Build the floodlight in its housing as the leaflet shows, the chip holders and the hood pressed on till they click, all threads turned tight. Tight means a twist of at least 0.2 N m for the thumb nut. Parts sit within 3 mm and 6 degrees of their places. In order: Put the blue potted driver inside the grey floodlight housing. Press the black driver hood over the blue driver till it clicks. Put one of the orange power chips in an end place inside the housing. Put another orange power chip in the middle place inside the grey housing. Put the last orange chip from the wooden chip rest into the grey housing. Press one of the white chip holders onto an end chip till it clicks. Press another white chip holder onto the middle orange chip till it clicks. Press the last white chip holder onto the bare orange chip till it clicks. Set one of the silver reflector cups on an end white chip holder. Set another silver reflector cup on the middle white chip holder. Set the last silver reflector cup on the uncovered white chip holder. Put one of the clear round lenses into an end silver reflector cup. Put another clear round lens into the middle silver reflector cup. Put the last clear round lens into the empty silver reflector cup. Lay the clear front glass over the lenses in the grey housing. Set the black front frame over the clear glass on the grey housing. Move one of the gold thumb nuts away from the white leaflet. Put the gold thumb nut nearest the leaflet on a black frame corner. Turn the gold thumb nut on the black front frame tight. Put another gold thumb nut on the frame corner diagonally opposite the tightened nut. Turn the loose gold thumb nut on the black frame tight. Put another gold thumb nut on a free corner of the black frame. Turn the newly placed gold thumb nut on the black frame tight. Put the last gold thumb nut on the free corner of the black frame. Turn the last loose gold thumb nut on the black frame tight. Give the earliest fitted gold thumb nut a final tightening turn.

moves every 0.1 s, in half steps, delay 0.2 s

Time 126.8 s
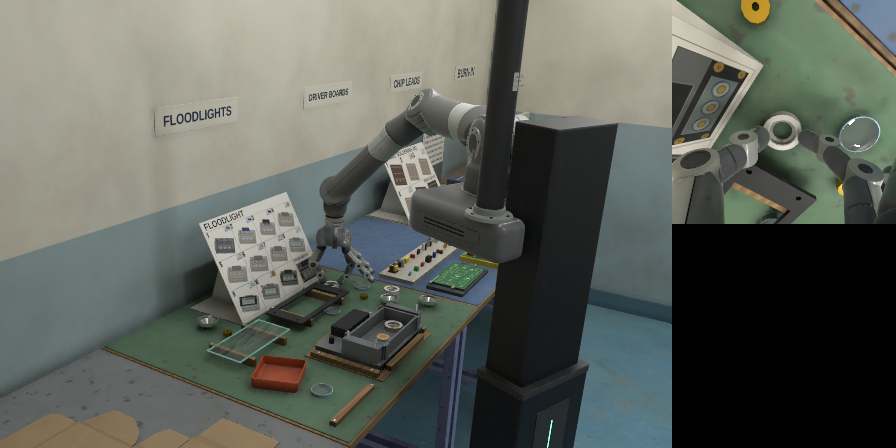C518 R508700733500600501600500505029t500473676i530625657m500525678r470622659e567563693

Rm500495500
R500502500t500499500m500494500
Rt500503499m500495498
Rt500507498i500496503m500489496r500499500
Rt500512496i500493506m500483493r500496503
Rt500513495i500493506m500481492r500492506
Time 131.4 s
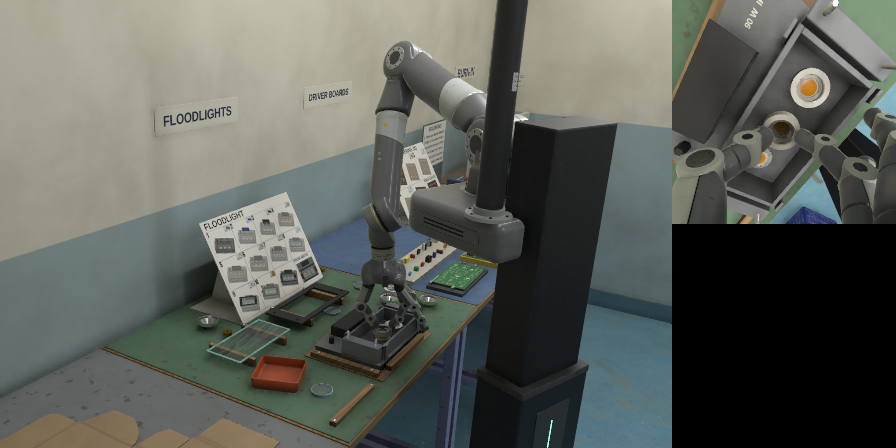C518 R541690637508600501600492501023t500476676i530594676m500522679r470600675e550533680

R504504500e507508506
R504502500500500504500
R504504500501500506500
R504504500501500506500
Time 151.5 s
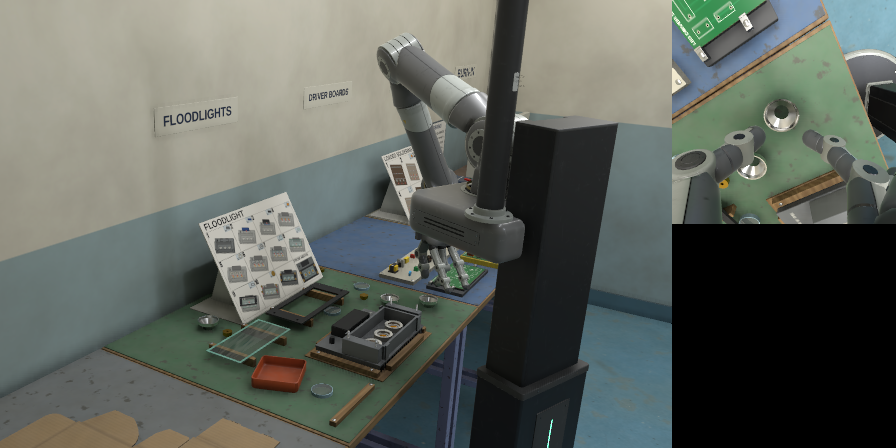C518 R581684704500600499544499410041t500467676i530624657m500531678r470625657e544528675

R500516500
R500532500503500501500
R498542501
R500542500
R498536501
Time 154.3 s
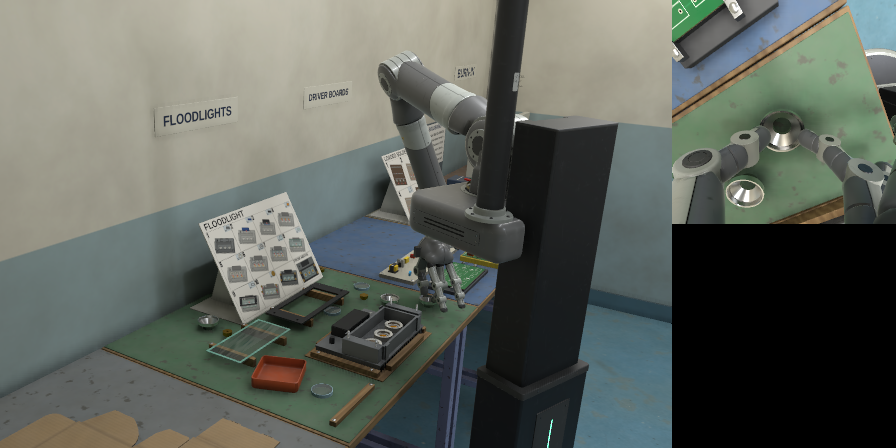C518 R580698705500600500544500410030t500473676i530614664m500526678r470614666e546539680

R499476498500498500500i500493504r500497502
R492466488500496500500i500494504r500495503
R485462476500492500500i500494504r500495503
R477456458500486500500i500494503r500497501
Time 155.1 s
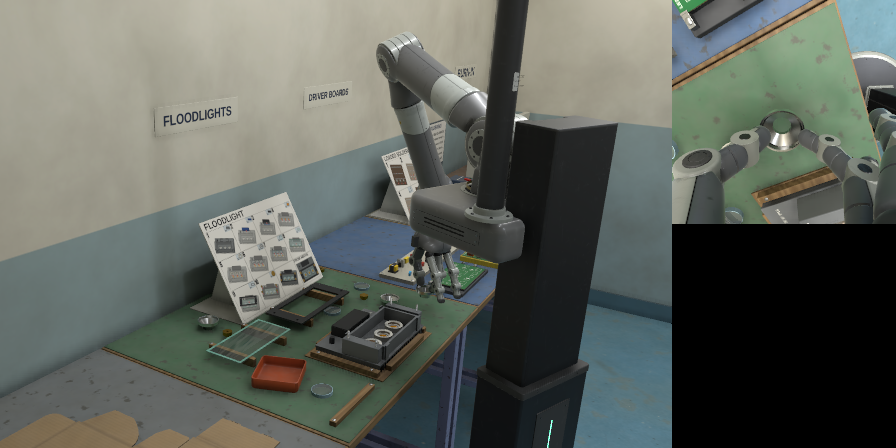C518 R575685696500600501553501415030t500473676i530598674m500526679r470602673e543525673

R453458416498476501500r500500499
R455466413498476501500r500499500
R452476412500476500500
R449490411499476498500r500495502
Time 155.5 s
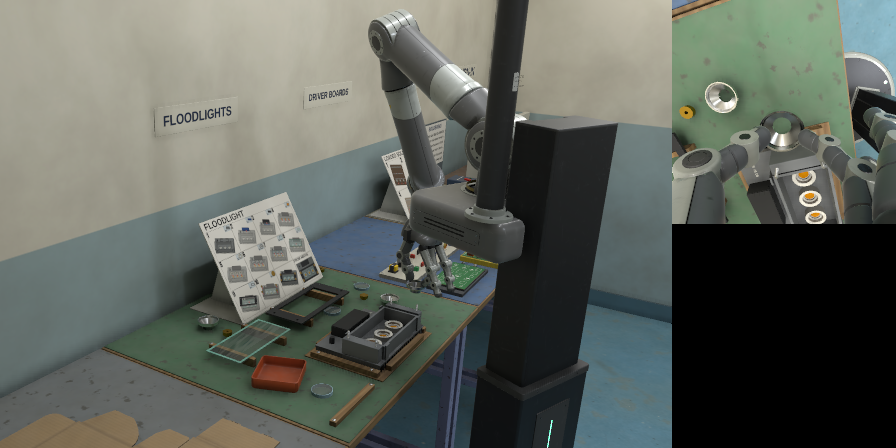C518 R566675678500600501568501426030t500473676i530595676m500526679r470602674e537513659

R450504413497476499500
R458518427498478501500
R469526446500482500500
R480526465500486500500
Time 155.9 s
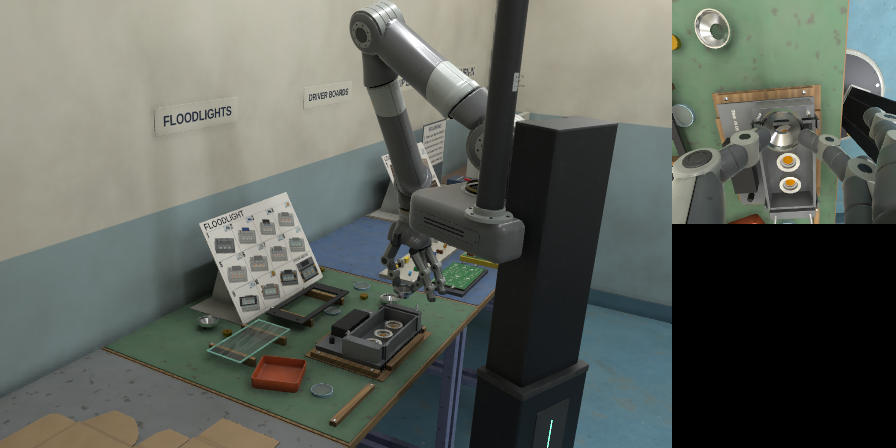C518 R555672659501600501580500440030t500473676i530595676m500526679r470597675e525510642

R488520479498492501500
R496510491498496501500
hold
hold
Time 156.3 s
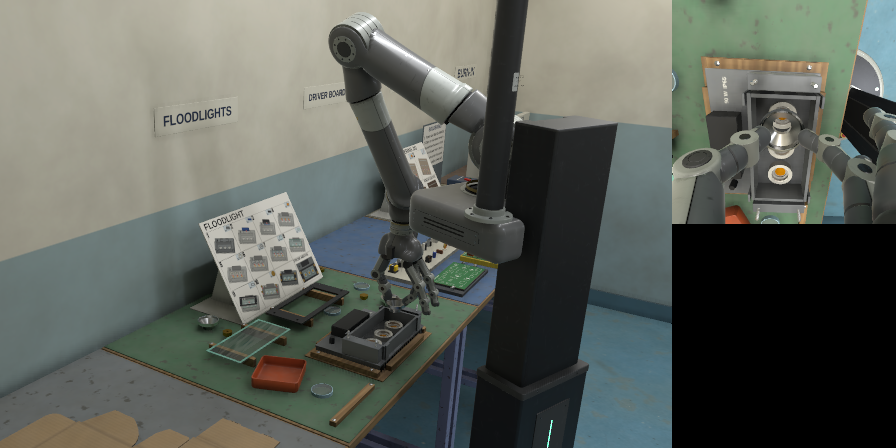C518 R550677650501600501586500449030t500473676i530595676m500526679r470596676e515517632

R496512500497500497500
R495526502490502493500
R495534504491502489500
R498534505492500488500
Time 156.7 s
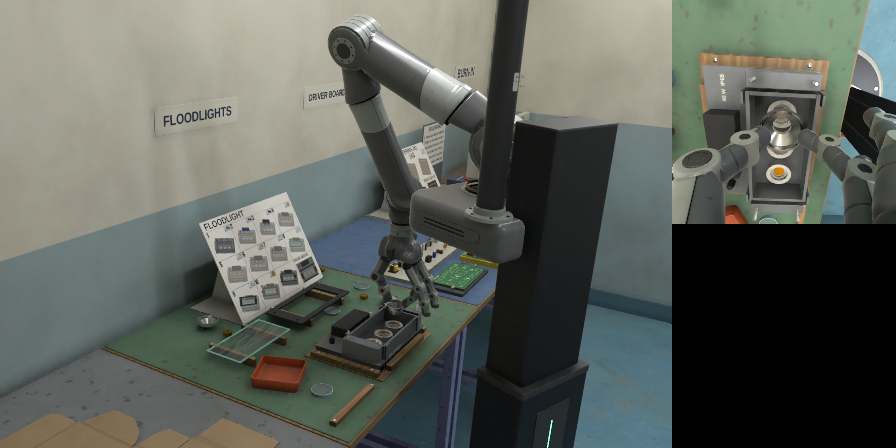C518 R549679649501600499586499450030t500473676i530595676m500526679r470596676e515518633

R498526501
R498518501
R498510501
R497504499
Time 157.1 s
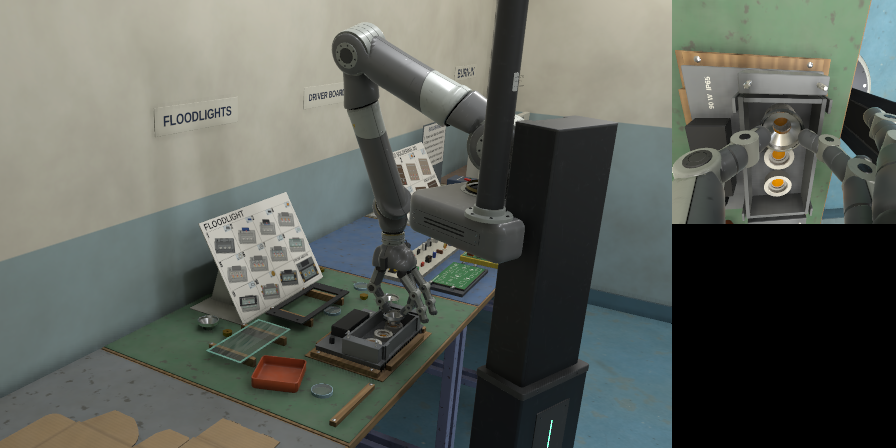C518 R549685650508599494586490450030t500473676i530595676m500526679r470596676e517522642

R502504495504500509500
R508506494510500517500
R506504499508500514500
R503504501505500506500
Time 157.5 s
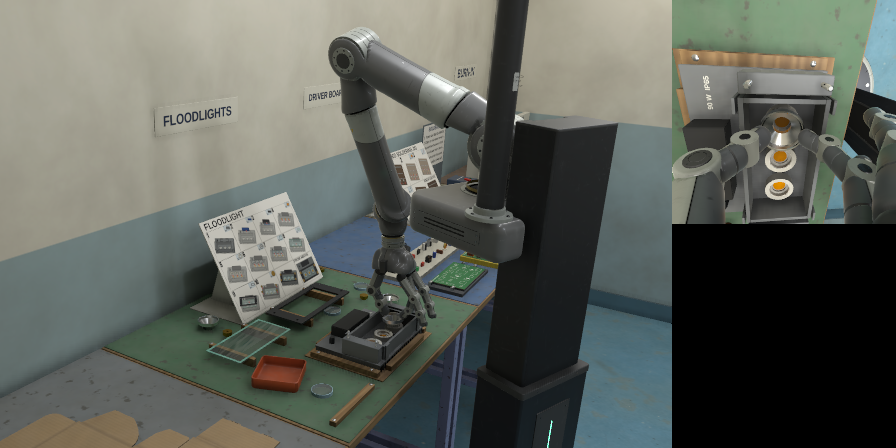C518 R549687650506600495586492449030t500473676i530595676m500526679r470596676e513526639

hold
hold
hold
R500500500
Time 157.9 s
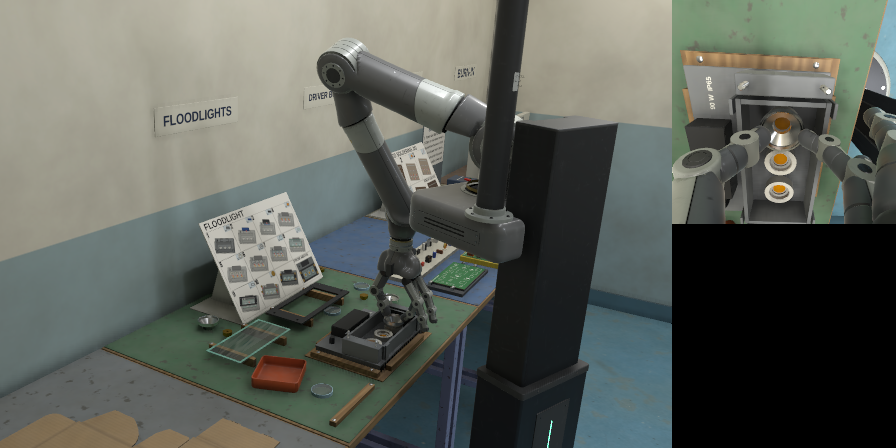C518 R550688650499600499586500449030t500473676i530595676m500526679r470596676e509531634

Rm500487496
Rt500505498i500508496m500490497r500507497
Rt500500499i500517491m500498498r500517491
Rt500496500i500527483m500503499r500522487
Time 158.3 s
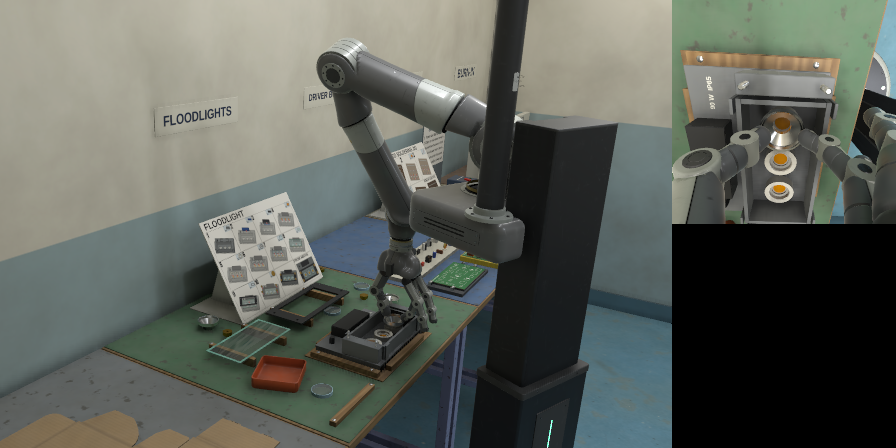C518 R550688650499600499586500449030t500473676i530595676m500526679r470596676e509531634

Rt500495500i500522485m500504500r500518488
Ri500515489r500513490
R500498500i500507494r500509492
R500486500t500499500
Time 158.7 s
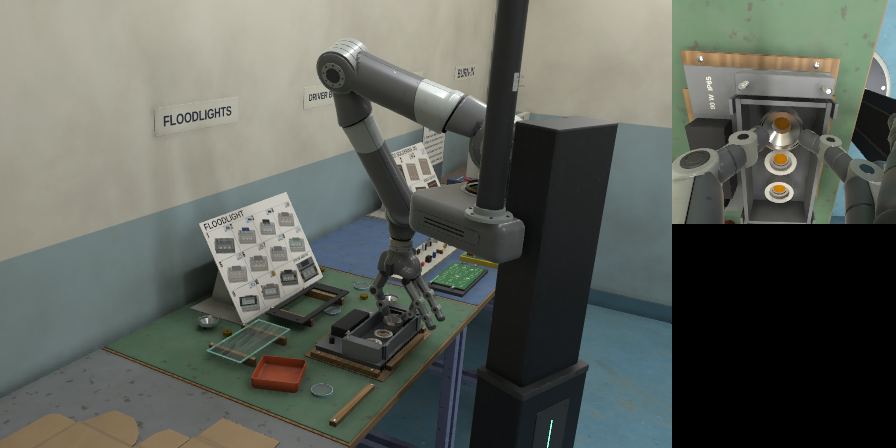C518 R550688650499600499586500449034t500471676i530618663m500528678r470616665e509531634

R499476503t500498500m500502500
R499474518i500503498
R500476535m500501500
R498476558i500502498
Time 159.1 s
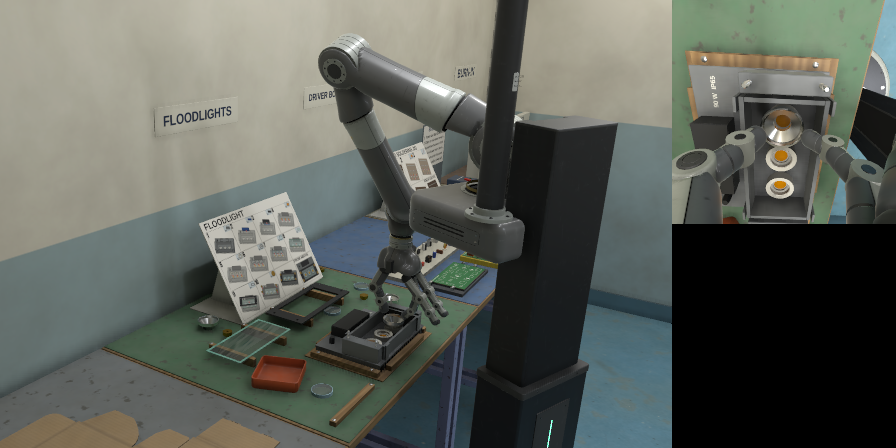C518 R549685650499600499586500449038t500468676i530622659m500530678r470624657e510527634

R499476575
R498478589
R499482597
R502486602
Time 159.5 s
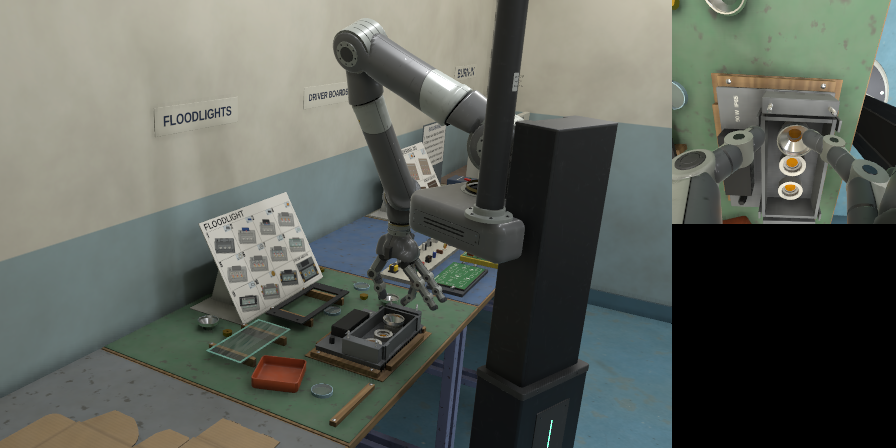C518 R549680662499600499586500449041t500467676i530625657m500531678r470625657e519519643

R505492603
R506504602502500499500
R508514595
R507522580
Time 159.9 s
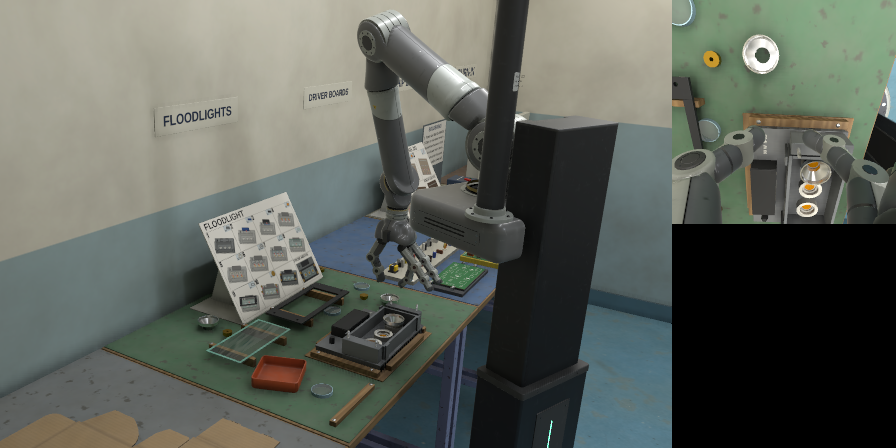C518 R549677684499600499586500449041t500467676i530625657m500531678r470625657e531515656

R508526562
R508524538
R505520520
R501510508
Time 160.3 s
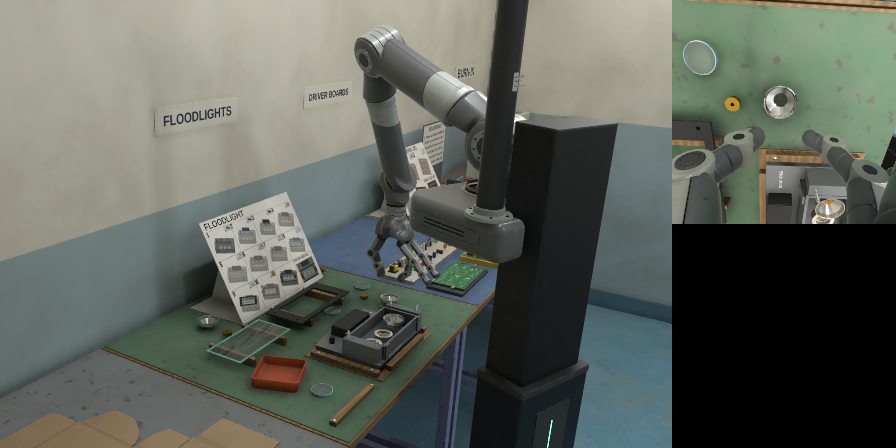C518 R551682702500600499586500449041t500467676i530625657m500531678r470625657e530524662

hold
R500500500
hold
R500502500
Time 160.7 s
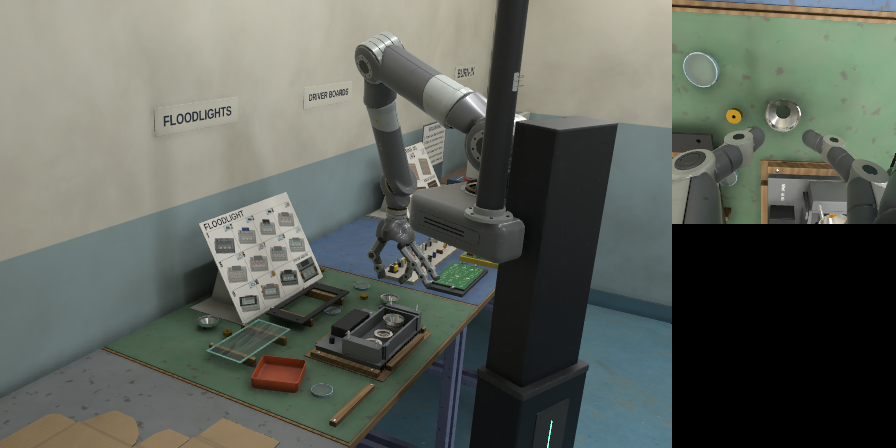C518 R551684704500600500586500449041t500467676i530625657m500531678r470625657e531527664

R500516500
R500530500
R501540502
R501542502502500499500
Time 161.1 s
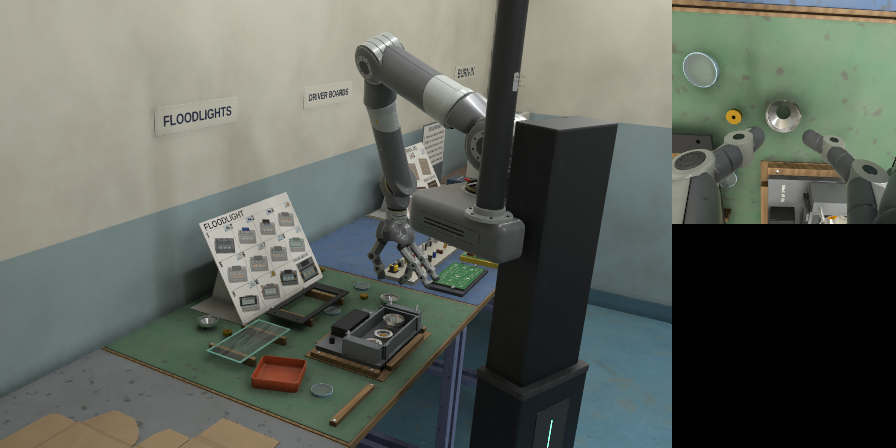C518 R551686704500600500586500449041t500467676i530625657m500531678r470625657e531529665

R500538500
R500528500
R499520498500500500500
R500514500
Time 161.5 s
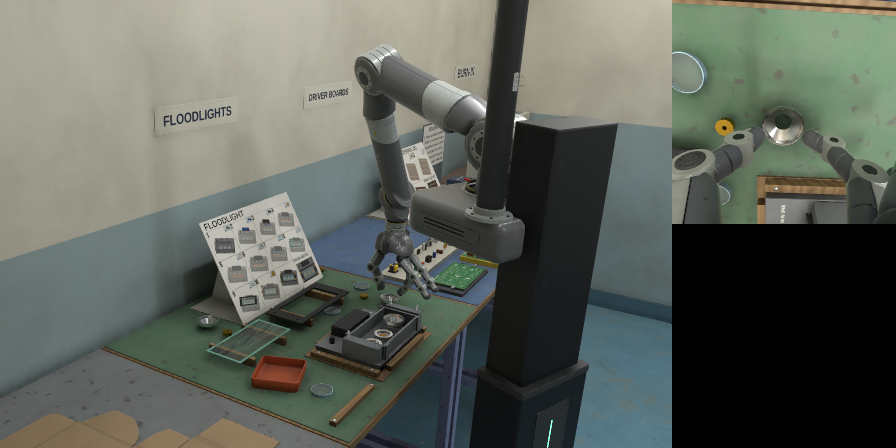C518 R552694705500600500586500449041t500467676i530625657m500531678r470625657e531536668

R501508502
hold
hold
Rt500504500m500495500
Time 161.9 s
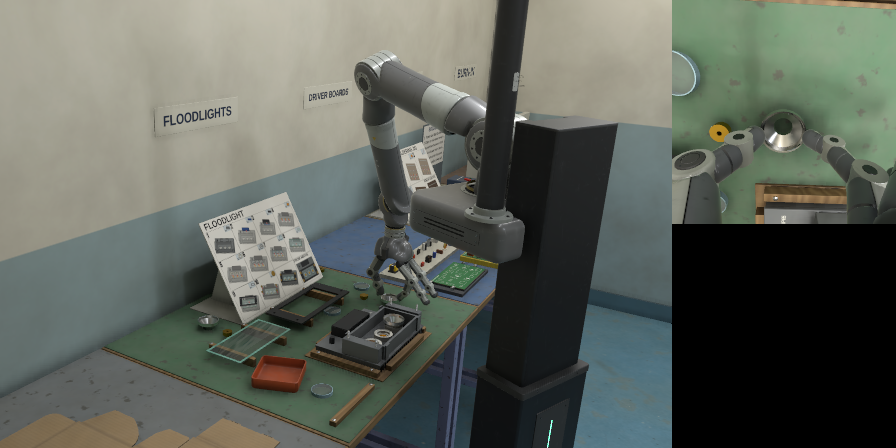C518 R551698705500600500586500449041t500466676i530625657m500531678r470625657e531538670

Rt500505500m500499500
hold
Rt500505500
Rt500505500
Rt500505500
Rt500505500
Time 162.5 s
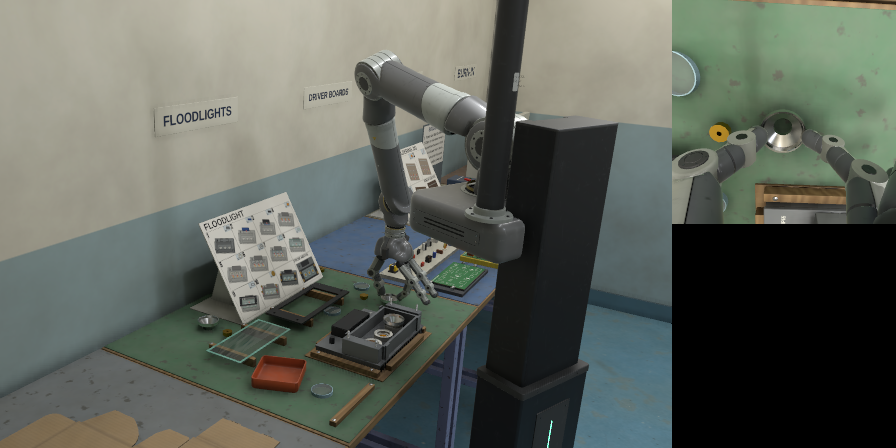C518 R551698705500600500586500449037t500470676i530625657m500530678r470625657e531538670

Rt500505500
Rt500501500m500497500
Rt500503499i500497503m500493498r500497503
Rt500505498i500493506m500488497r500493506
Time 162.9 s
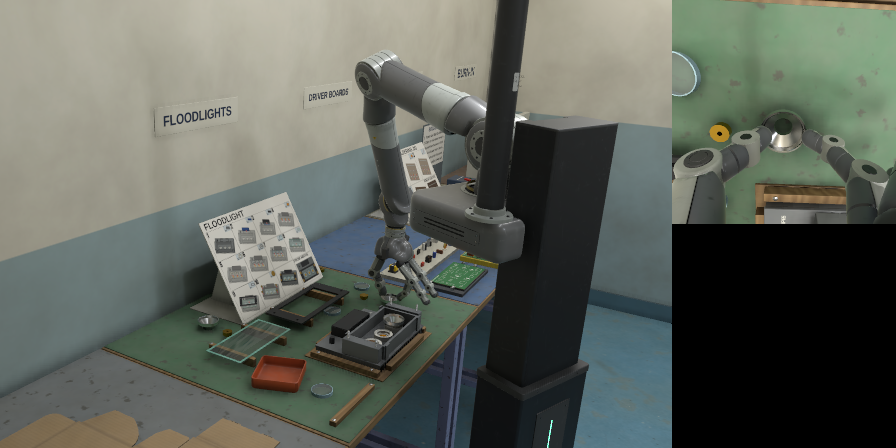C518 R551698705500600500586500449033t500475676i530625657m500531678r470625657e531538670

Rt500507497i500493506m500488496r500493506
Ri500493506m500489497r500492506
Ri500492506r500492506
Ri500492506r500492506
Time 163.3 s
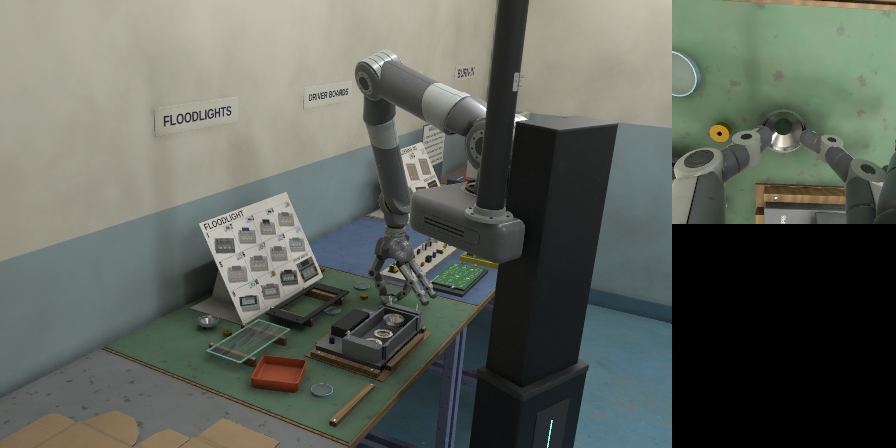C518 R552698705500600500586500449030t500475676i530620661m500528678r470620661e531538670

Rt500507498i500492506r500492505
Ri500492505r500492505
R499500498r500492505
R499488498i500497502r500492505
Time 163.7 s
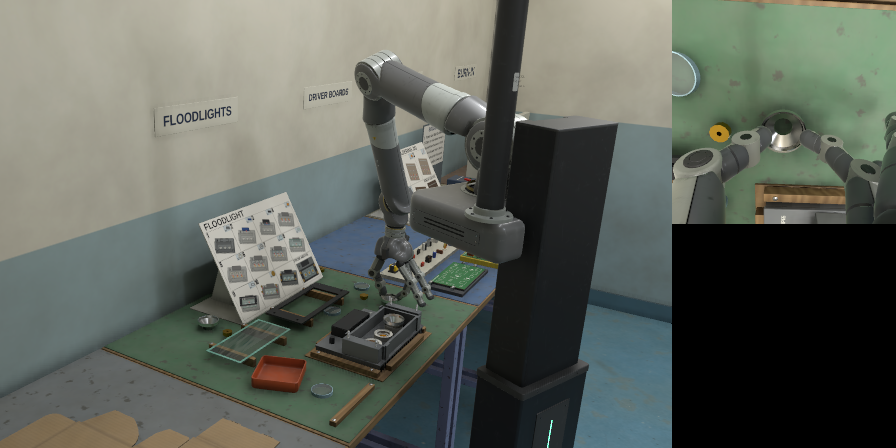C518 R552698705500600500586500449030t500474676i530611668m500528678r470611668e531538670

R497474499i500496502r500492505
R494462496
R487454486
R477444464i500497501r500498501
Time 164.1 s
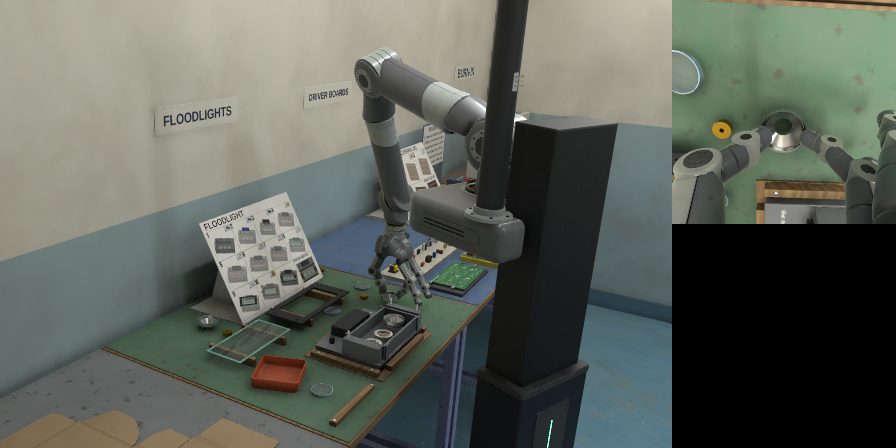C518 R551695705500600500586500449030t500474676i530606671m500528678r470601673e531536668

R474438442i500496502
R473438420
R475442406i500496502r500499500
R476454397e492438433
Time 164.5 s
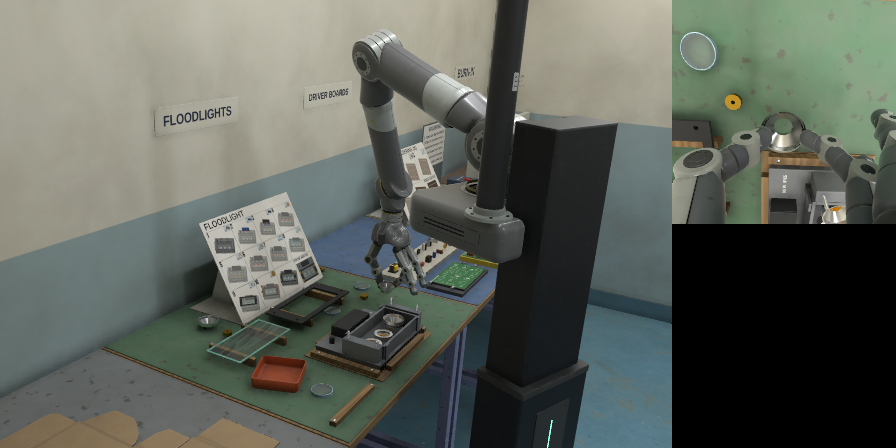C518 R547683697500600501586500449030t500474676i530600674m500528678r470598675e529524660

R480466391
R484478387i500498501r500498501
R488488385e480476441
R493504387e452502423
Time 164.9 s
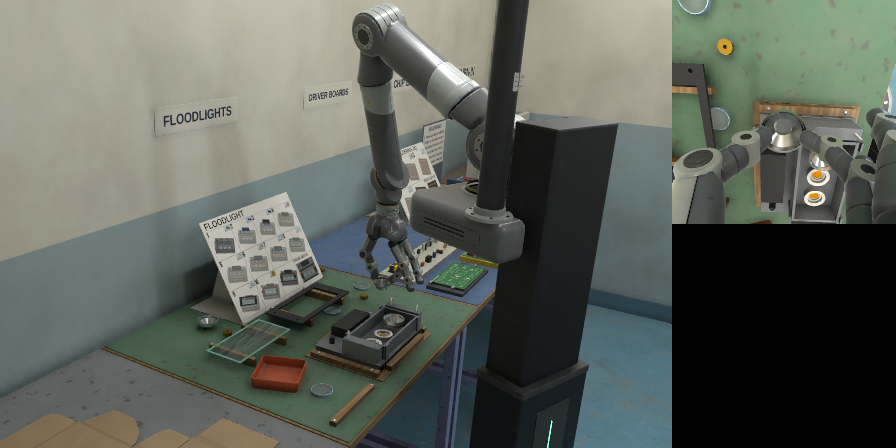C518 R542672675500600501586500449030t500474676i530597676m500528678r470597676e528509646

R498516392e437524412
R502524407e438536416
R504526426e446542428
R506522449e461536447
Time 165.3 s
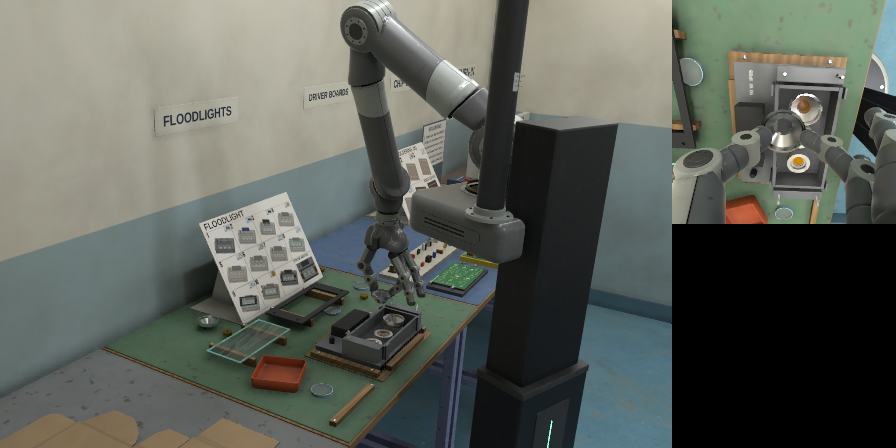C518 R540672650500600501586500449030t500474676i530596676m500528678r470595677e519509629

R505516467e476528467
R503510483e488516483
R502504495
hold
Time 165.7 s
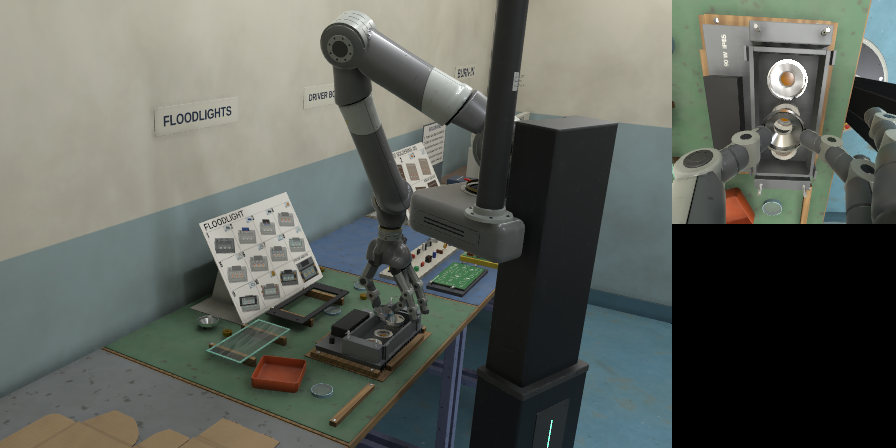C518 R541677638500600501586500449030t500474676i530596676m500528678r470595677e510517616

hold
R498512501495498494500
R496526502491498489500
R495534504491500489500
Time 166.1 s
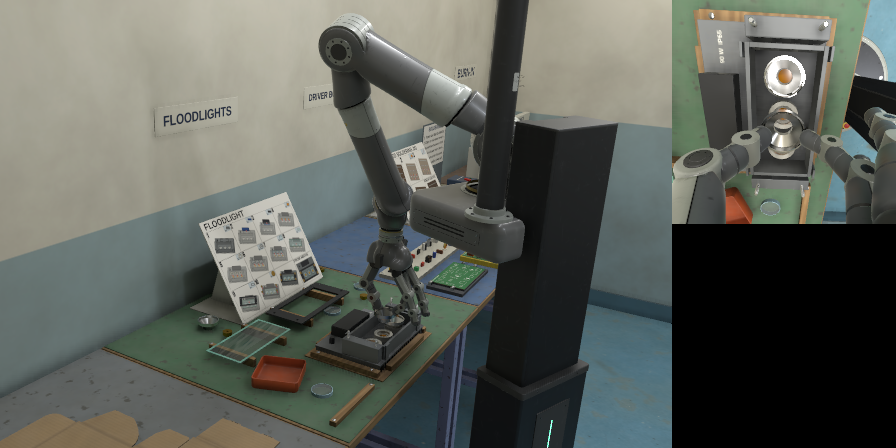C518 R542678637500600500586500449030t500474676i530596676m500528678r470595677e509517615

R495536504492500488500
R497528499
R500518500
R498508501
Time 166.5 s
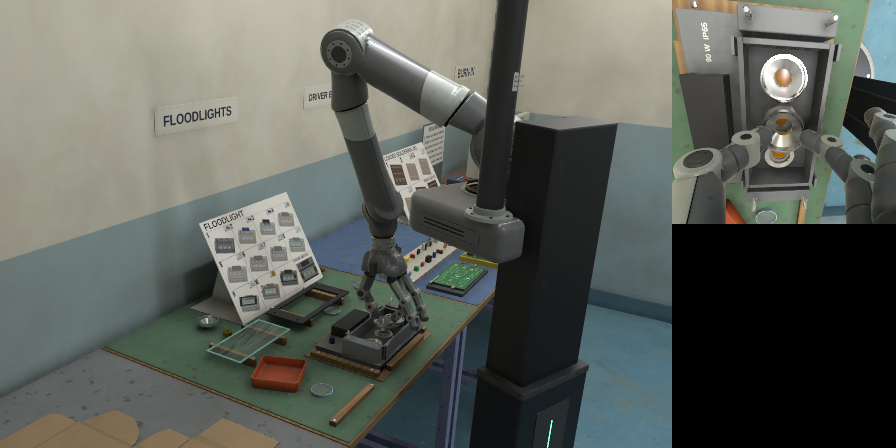C518 R541684637509599494586489450030t500474676i530596676m500528678r470595677e511521627

R497504499
R502504495504502509500e477522458
R508506494510502517500
R505504498509500516500
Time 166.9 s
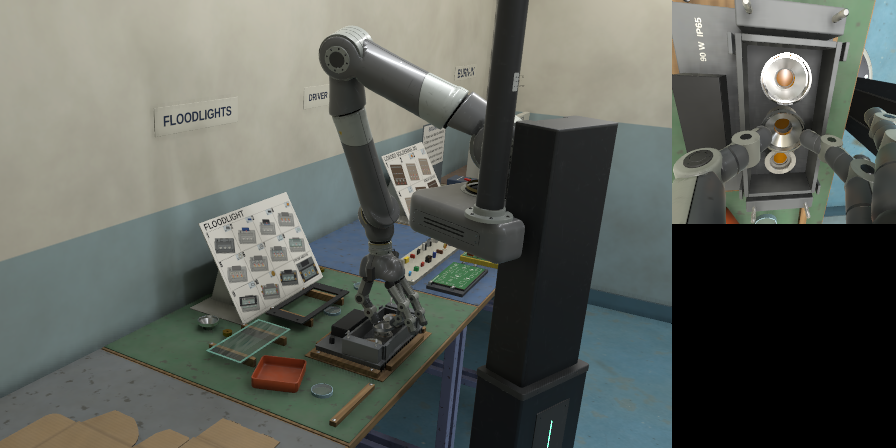C518 R541687637510599494586488450030t500474676i530596676m500528678r470595677e510523628

R503502501505498506500
hold
hold
hold
